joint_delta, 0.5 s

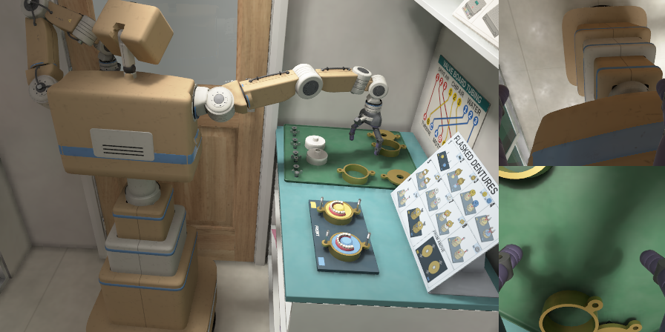R joints -45 115 -34 29 -25 76 47, 199 -805 76, 1 0 -100, 76 65 0, 105, tips 0 -61 146, 0 60 146. L joints 139 19 -80 140 -65 46 -44, 184 130 172, 0 0 -100, 0 -100 0, 126, tips 0 75 146, 0 -74 147. Torso joints 432. Base. Camera -1176 -436 895, 82 4 -57, 7 -100 4

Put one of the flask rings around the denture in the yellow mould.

R495498502495505503504500t500500500i500500500 L500499499499500500499500 B555417502
